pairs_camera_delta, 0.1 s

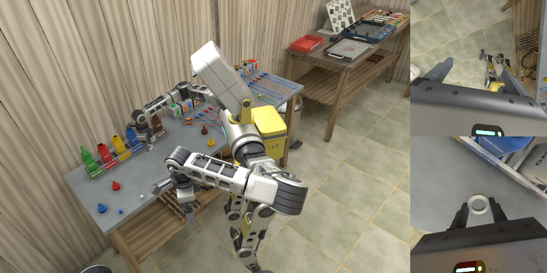R -318 54 1548, 10 75 66, 8 -66 75, 46. L -52 221 879, 9 75 65, -17 -63 75, 110. Base. Camera 1095, -9 -75 -65

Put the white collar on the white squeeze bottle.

R: position x=-8 y=-45 z=-22 rotation rx=+0.0 ry=+0.1 rz=-0.2 grip=-10 | base forward=+0 left=+0 turn_left=+0.0
